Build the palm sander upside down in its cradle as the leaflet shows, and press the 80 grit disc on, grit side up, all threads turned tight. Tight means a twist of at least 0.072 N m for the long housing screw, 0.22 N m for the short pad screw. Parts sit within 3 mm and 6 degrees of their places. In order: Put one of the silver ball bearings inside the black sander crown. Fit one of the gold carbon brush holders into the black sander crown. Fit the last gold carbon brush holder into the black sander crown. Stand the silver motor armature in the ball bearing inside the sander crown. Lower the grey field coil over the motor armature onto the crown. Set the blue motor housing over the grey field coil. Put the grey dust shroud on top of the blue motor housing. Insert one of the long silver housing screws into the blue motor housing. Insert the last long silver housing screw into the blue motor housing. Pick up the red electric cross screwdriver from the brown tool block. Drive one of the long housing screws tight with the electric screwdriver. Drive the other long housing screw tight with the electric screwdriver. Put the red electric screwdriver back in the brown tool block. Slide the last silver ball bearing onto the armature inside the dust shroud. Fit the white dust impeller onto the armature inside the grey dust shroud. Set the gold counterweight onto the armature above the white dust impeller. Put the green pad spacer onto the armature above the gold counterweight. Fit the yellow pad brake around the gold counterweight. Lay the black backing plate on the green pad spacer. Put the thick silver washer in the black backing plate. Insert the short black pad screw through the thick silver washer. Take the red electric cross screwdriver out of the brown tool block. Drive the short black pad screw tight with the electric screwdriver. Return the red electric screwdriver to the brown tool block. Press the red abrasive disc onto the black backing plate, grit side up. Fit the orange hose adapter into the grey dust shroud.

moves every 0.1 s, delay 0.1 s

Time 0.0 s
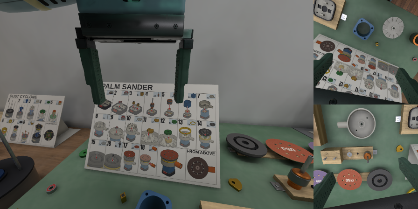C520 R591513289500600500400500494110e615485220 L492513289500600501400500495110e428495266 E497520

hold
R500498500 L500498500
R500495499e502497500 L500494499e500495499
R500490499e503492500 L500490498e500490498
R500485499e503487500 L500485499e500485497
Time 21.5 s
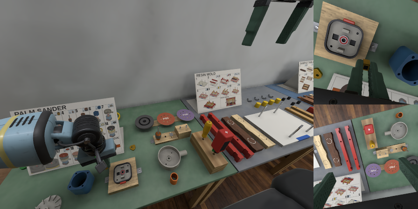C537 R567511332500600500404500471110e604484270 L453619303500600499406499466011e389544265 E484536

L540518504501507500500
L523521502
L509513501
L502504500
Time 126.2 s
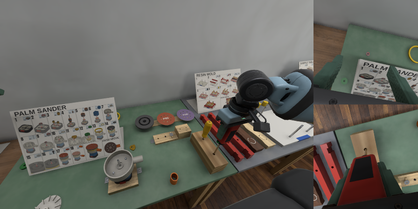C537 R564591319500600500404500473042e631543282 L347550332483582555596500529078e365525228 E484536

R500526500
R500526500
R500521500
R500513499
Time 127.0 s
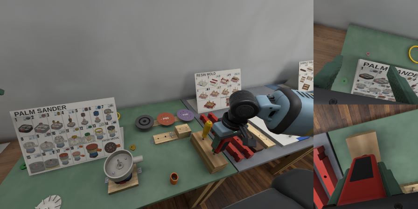C537 R564605319500600500404500473042e632546282 L347550332483582555596500529078e366525228 E484536

R500501500500500500516
hold
hold
hold
R500494500
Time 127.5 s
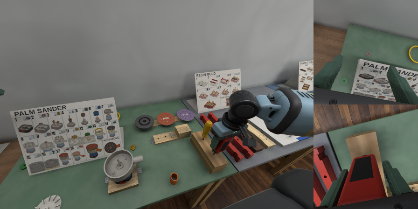C537 R564605319500600500404500473058e632546282 L347550332483582555596500529078e366525228 E484536

R500483500
R500473500
R500468500e499489501
R500465500
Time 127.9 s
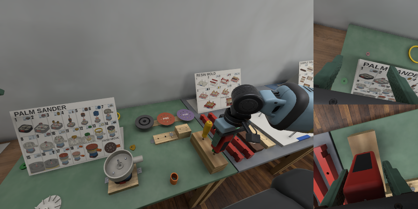C537 R564597319500600500404500473058e632543282 L347550332483582555596500529078e365526228 E484536

R500464500
R497465495
R491467484
R485471473
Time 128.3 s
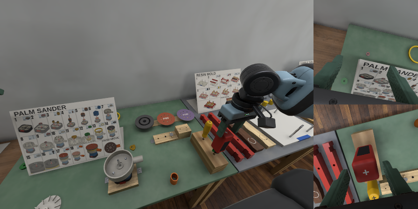C537 R563581317500600500404500473058e631539282 L347549331483582555596500529078e365525228 E484536

R481475465
R482479467
R488482476
R494487487
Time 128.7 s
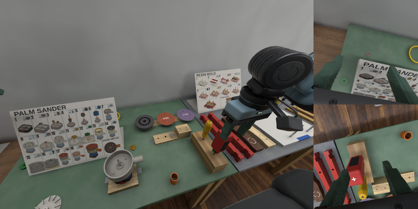C537 R556570304500600500404500473058e628534285 L347549331483582555596500529078e366525228 E484536

hold
R499499500
hold
hold
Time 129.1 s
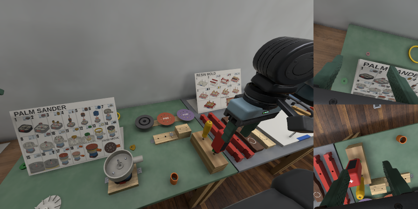C537 R555568302500600500404500473058e628533285 L347549331483582554596500529078e365525228 E484536

B501501502
B505503510
B511506520
B517510531
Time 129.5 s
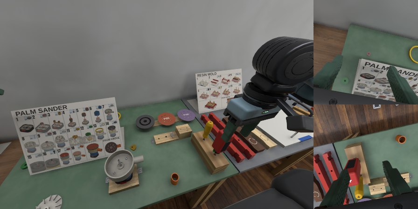C537 R555568302499600500404499473058e626533288 L346549331483582555596501529078e364525228 E484536

B522514541
B527517550
B531519557
R499500500 B535522564
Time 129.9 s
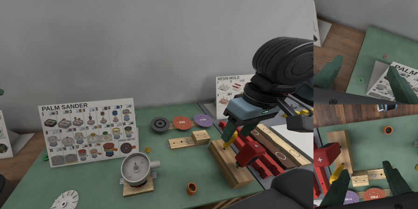C537 R555568302500600500404500473058e624533290 L346549331483582555596501529078e363525226 E484536

B537524570
B539525574
B541527577
B541528579
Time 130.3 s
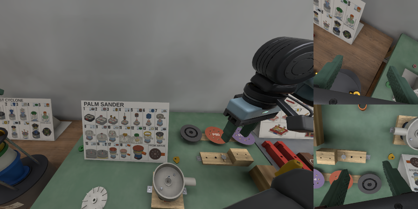C537 R555568301500600500404500473058e623533291 L346549331483582555596500529078e363525225 E484536

B541527578
B540526576
B538525573
B536524568
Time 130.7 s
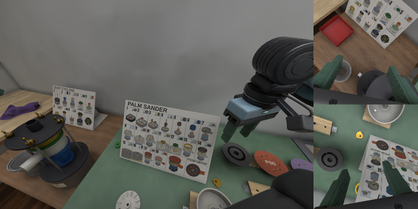C537 R555568301500600499404500473058e624533290 L347549331483582555596500529078e363525225 E484536

B533521562
B530519556
B525516547
B520513538
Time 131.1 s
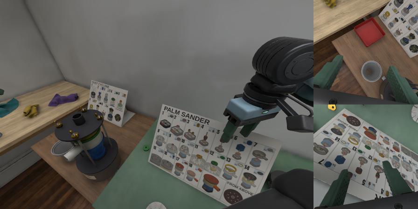C537 R555568301500600499404500473058e626533288 L347550331484582555596500528078e364525226 E484536

B515509529
B510505518
B504502508
hold
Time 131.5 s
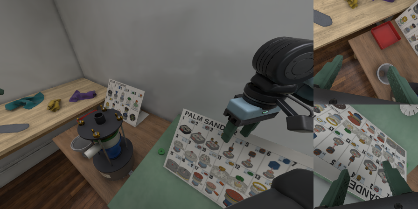C537 R555568301500600499404500473058e628533285 L347550331484582555596500528078e366525228 E484536

hold
hold
hold
hold
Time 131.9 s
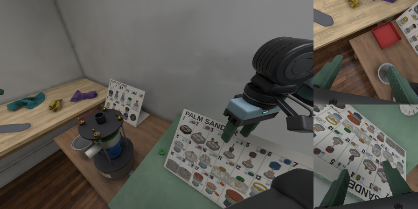C537 R555568302500600500404500473058e628533286 L347549331483582555596500529078e365525228 E484536

hold
hold
R502486501500498500500
R504472503500496500497
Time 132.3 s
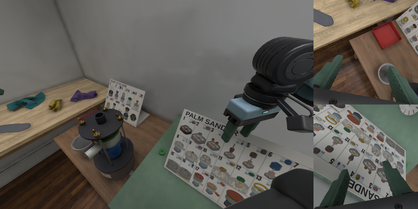C537 R555567301500600499404500472058e627533286 L347549331483582555596500529078e365525228 E484536

R511467507501491500500
R520471513501487500500
R529485519501483500500
R537501524501480500496
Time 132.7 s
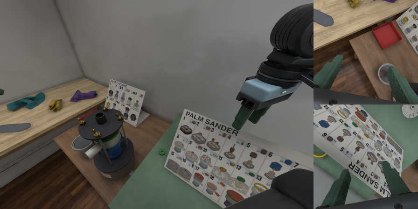C537 R562554306499600501410499457055e630532283 L347549331483582555596500529078e366525228 E484536

R542516527501476500500
R543526529501471501496
R540533530501469501500
R535537531502468501497
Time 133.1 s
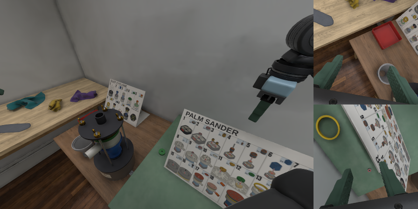C537 R580562318497600501433499426047e636541273 L347549331483582555596500529078e365525228 E484536

R525539531502469501500
R514540531501470501497
R499541530501470501500
R486541529501470502497
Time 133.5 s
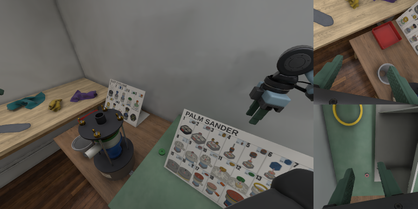C537 R589579332494600501472499404041e637544273 L347549331483582555596500529078e365525228 E484536

R472540527501469502500e486497528
R461539524501468502500
R455536522501468502500
R452537519500469502500
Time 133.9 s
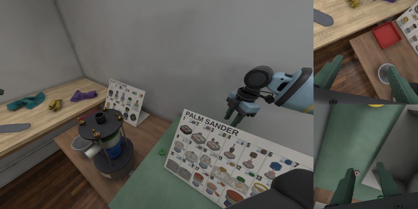C537 R576596342491600498519499402038e628544286 L347549331483582555596500529078e366525228 E484536

R453538518500472502500
R456541517500474501500
R461544515500479501500
R468546512500484501500e469514525
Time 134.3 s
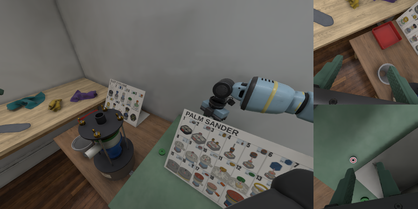C537 R557613350491599493557499418038e614549301 L347549331483582554596500529078e366525228 E484536

R479541507500492501500
R489531504
R496518501
hold
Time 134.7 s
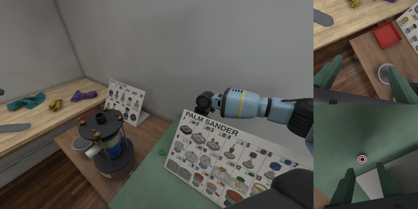C537 R549629353491599492565499424038e607554306 L347550332483582554596500529078e366525228 E484536

hold
hold
R500500500500499500500
Re498493502
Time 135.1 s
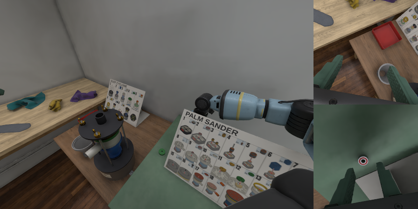C537 R549630353491599492565500424038e607554306 L347550332483582555596500529078e366525228 E484536

R500500500500500500500e497487503
Re497485503
Re496484503
Re495484503
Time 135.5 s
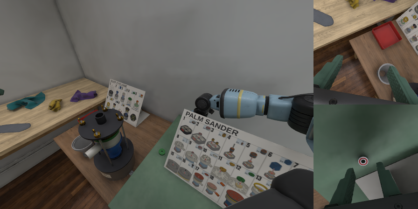C537 R549630353491599492566500424038e606547307 L347550331483582554596500529078e366525228 E484536

R500499500e496486502
R501500500e498492501
hold
hold
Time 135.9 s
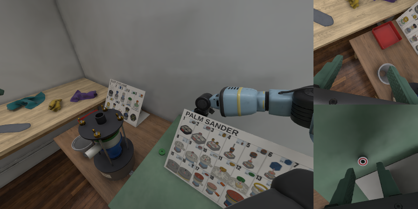C537 R549629353491599492566500424038e605544308 L347549331483582554596500529078e366525228 E484536

hold
hold
R499507500
R497515501
R497518502
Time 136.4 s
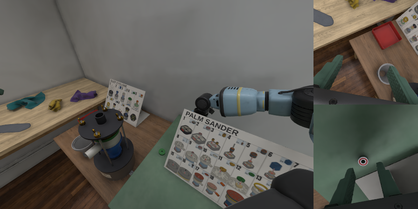C537 R549632353491599492566500424038e604545309 L347549331483582555596500529078e366525228 E484536

R497518502
R498516501
R499513500500500500462
R500507500
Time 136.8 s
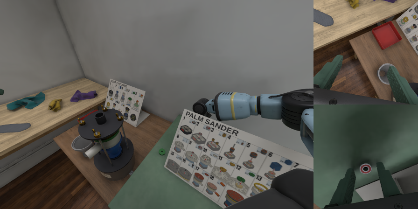C537 R548639353491599492566500425038e601549310 L347549331483582554596500529078e366525228 E484536

hold
hold
hold
hold
R500484500e503489498
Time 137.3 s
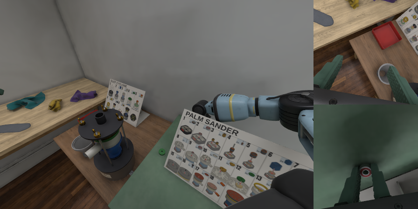C537 R548640353491599492566500424020e601549310 L347549331483582555596500529078e366525228 E484536

R500467500e507482496
R500452499e510477493
R500446498e510477492
R500450501e508481493
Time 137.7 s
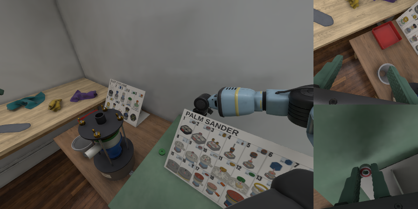C537 R548624353490599492566501424020e605540307 L347549331483582555596500529078e366525228 E484536

R500466500e504488496
R500482500e502494498
Re500495499
hold
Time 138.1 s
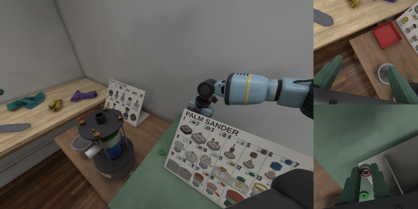C537 R548611353491599492566500425020e606536306 L347549331483582555596500529078e366525228 E484536

hold
hold
B497497496
B492492490
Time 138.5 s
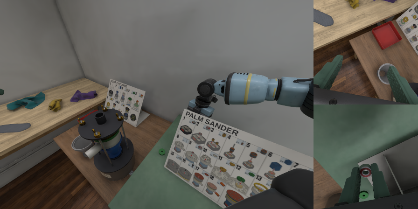C537 R548611353491599492566500425020e607536305 L347550331483582554596500529078e366525228 E484536

B486486484
B480480478
B475476472
B471472467
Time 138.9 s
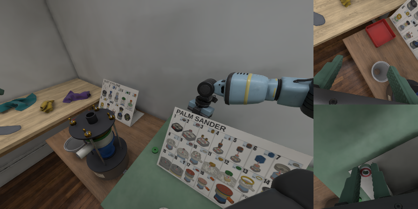C537 R548611353491599492566500425020e610536303 L347550331484582554596500528078e368525228 E484536

B467469463
B465467461
B464467460
B464467460
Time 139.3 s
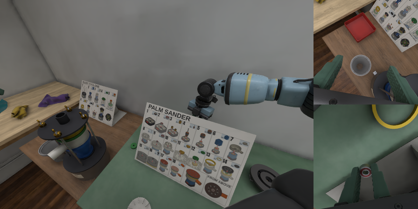C537 R548611353490599492566500425020e610536303 L347549331483582554596500528078e368525229 E484536

B465467460
B467469462
B470471465
B474475470
